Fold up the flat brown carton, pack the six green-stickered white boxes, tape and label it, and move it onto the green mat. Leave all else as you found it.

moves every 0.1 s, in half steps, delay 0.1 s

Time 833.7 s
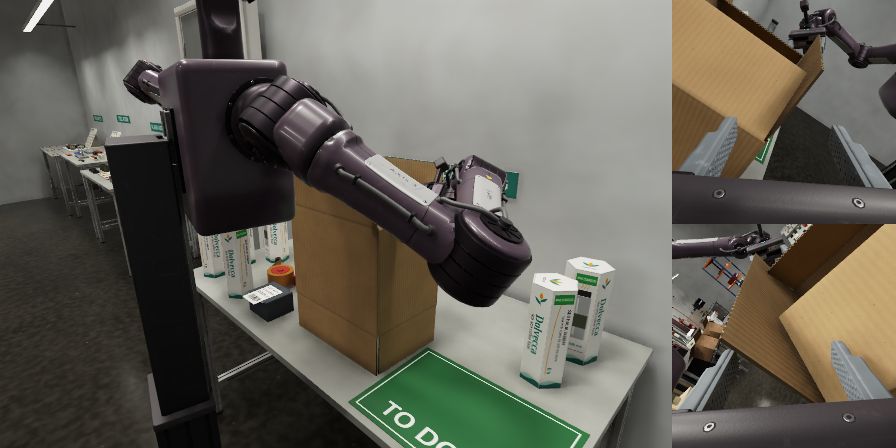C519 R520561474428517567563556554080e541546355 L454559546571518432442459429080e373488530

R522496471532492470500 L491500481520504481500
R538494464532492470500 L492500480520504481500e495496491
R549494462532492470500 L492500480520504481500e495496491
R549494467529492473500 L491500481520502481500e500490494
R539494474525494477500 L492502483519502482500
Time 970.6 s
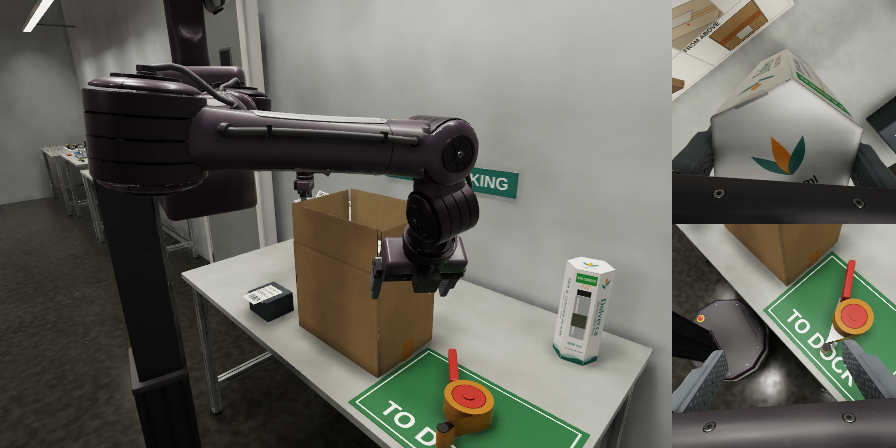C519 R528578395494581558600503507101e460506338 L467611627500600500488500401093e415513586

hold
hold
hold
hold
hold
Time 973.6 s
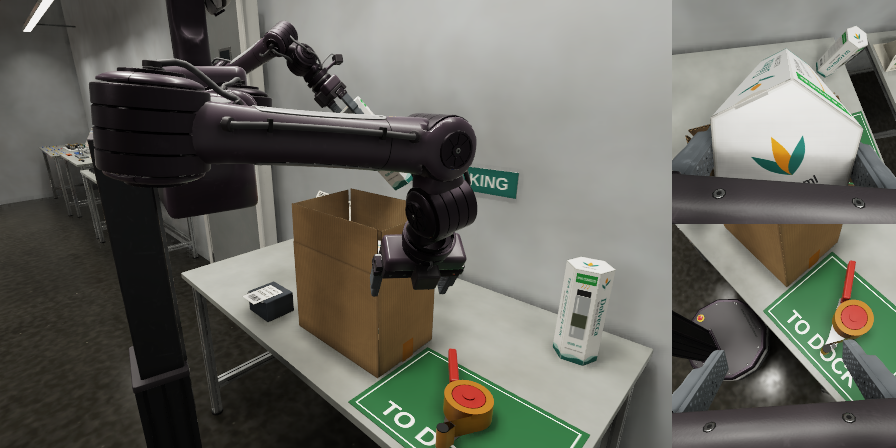C519 R528578396494581558600503507101e460506339 L513517537564576501533474409093e414477579

L482472382491482514500e536380416
L475476383492482518500e540396405
L468480384495480521500e540408394
L462486387498478527500e543424385
L459490396499478528500e535438382
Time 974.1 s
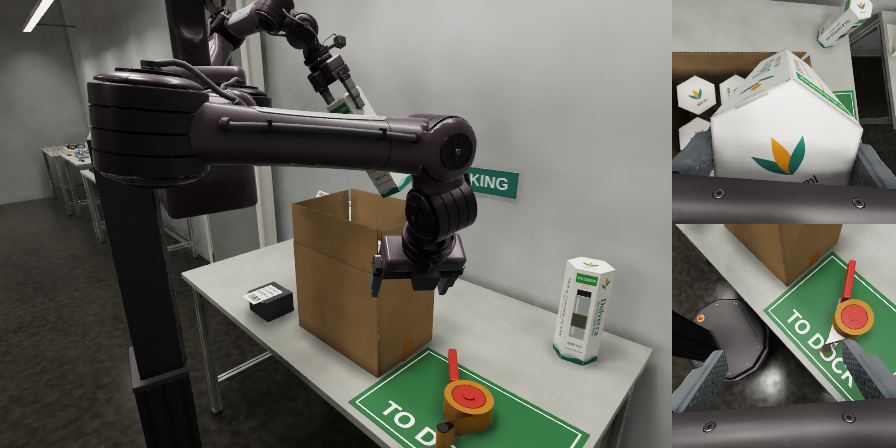C519 R528578396494581558600503507101e460506339 L508511504546588507554478419093e426448551

L472494436501486516500e515464423
L488496481e501488475
L496496507497500497500
hold
L498502504500500500500
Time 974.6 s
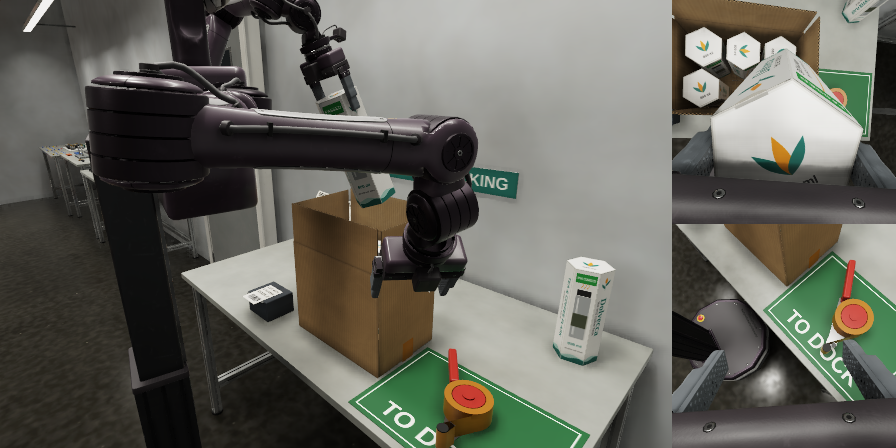C519 R528578396494581558600503507101e460506339 L504511492535593510563484424093e427444542

L510530496498500507500
L526560492495500515500
L545578493492500524500
L560584496491500531500
L560586496491500531500e589540457
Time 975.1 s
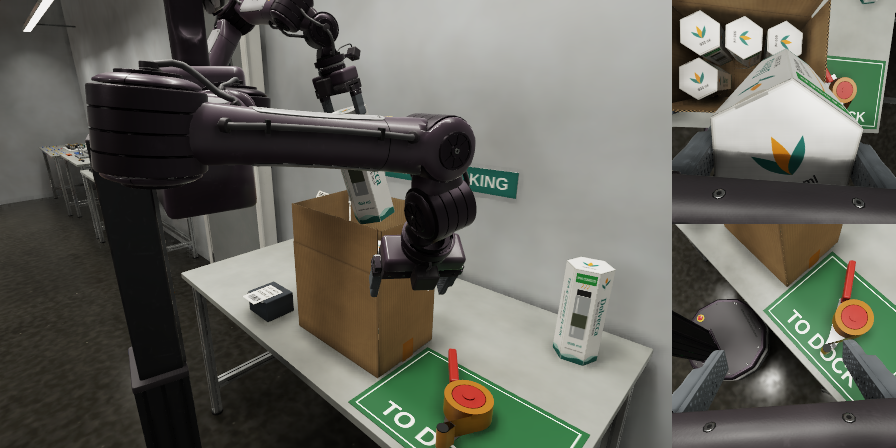C519 R528578395494581558600503507101e460506339 L511525491520598505565491424093e444451538

L551586493492498527500e581544454
L530578494494498520500e565544469
L510570499497500511500e546538487
L499564501e531534498
L494566503e527534502
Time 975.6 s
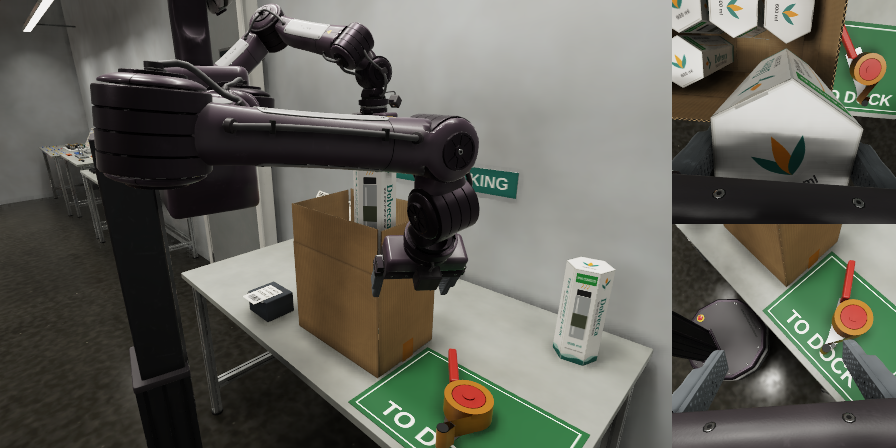C519 R528578396494581558600503507101e460506339 L523549490500600499566500425093e460461533

L496578501e531540504
L499592501e535546502
L499602501e537552498
L499604501e534556495
L496602501e534560493
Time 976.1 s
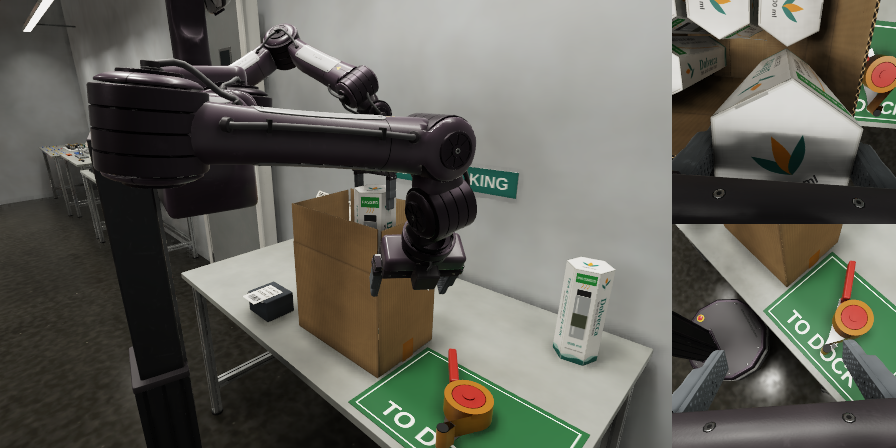C519 R528578396494581558600503507101e460506339 L523574490500600499566499425093e469475534

L494600503e533562491
L494600503e530562488
L496598501e527572491
L497590500e523580498
L497580503e517586503
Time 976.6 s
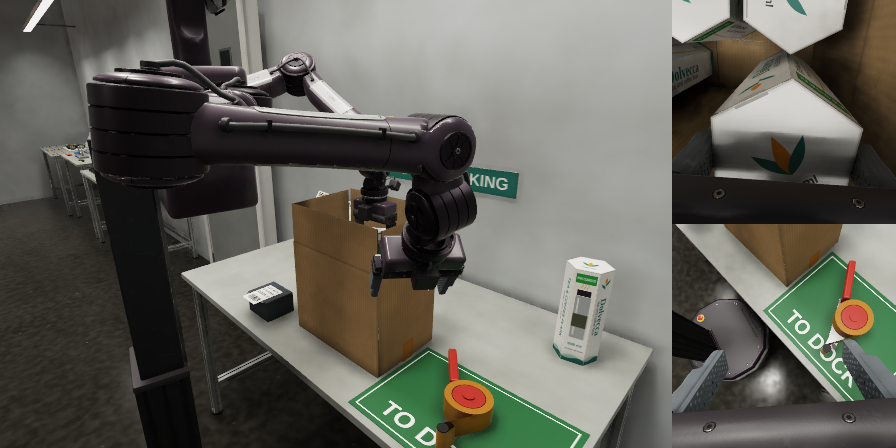C519 R528578396494581558600503507101e460506339 L523603490500600499566499425093e476494533

L496566501
L494552500e507554496
L496534501e504540499
L496520501500500500514e503528497
L497508500500500500508
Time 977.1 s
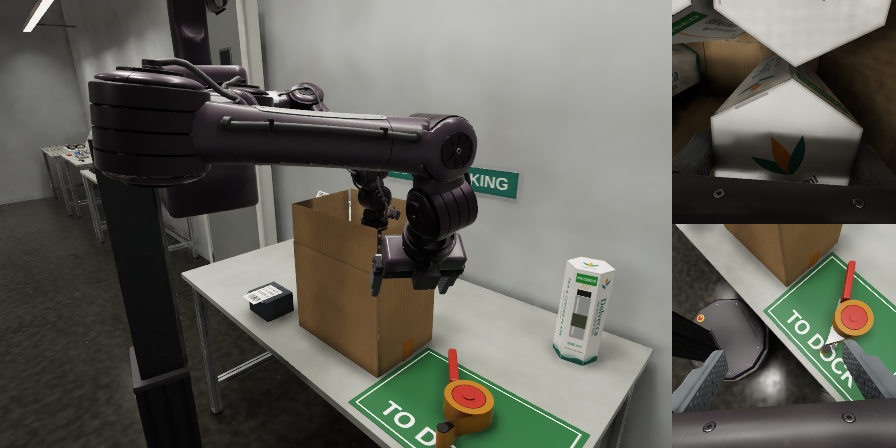C519 R528578396494581558600503507101e460505339 L523619491500600500566500425093e478508534

hold
hold
hold
hold
L497496503
